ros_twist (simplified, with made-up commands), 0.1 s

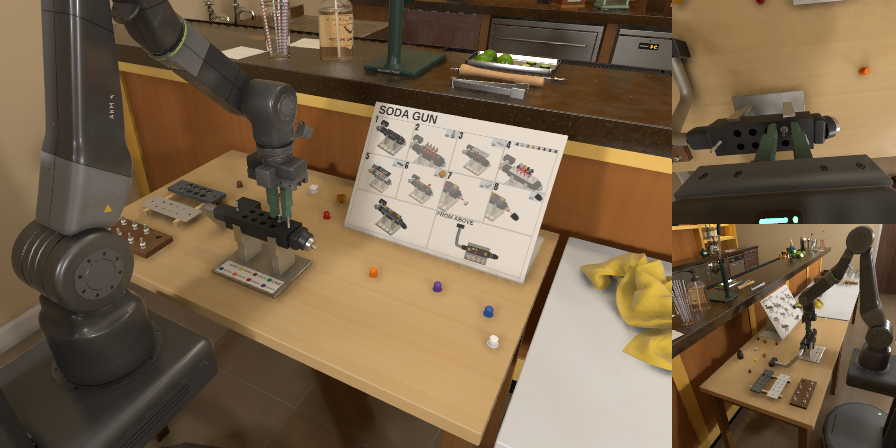R 437 -74 912, -1 0 -100, -1 -100 0, 19. Base. Camera -220 -609 1416, 72 44 -54, 51 -86 -2

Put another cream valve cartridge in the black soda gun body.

twist: {linear: {x: -0.006, y: -0.002, z: 0.052}, angular: {x: 0.00, y: 0.00, z: 0.00}}
gripper: {position: 0.019}
cmd_vel: {linear: {x: 0.000, y: 0.000}, angular: {z: 0.00}}
